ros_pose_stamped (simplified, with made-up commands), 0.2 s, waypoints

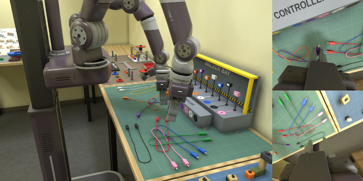R 288 -402 184, -12 11 -99, -39 -92 -5, 36. L 399 -85 70, 5 -6 -100, -47 -88 3, 12. Base. Camera -3 -980 531, 26 89 -38, 96 -28 -1
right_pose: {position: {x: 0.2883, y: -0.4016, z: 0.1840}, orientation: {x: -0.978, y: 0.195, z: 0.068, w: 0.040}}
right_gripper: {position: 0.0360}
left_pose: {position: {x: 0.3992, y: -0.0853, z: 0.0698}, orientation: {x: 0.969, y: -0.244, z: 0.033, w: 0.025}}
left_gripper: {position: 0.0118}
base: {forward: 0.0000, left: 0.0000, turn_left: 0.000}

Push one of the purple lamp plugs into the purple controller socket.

right_pose: {position: {x: 0.2884, y: -0.4014, z: 0.1840}, orientation: {x: -0.977, y: 0.195, z: 0.069, w: 0.040}}
left_pose: {position: {x: 0.4276, y: -0.0911, z: 0.0588}, orientation: {x: 0.994, y: -0.103, z: 0.044, w: 0.008}}
left_gripper: {position: 0.0000}
